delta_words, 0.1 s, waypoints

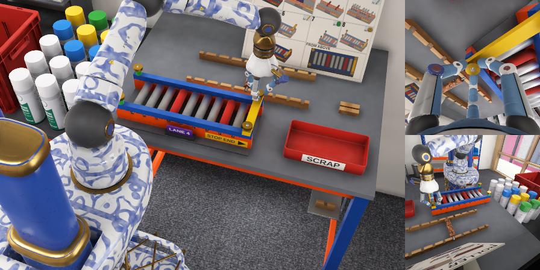R 163 978 1034, 0 100 0, -99 0 -10, 23, tips 0 -19 145, 19 8 146, -15 11 145. Base. Camera 1077, -1 75 66, 100 1 0

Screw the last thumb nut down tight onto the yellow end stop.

R right 0 ccw 6 open 1t500499500i501500500m500501500 B500500500
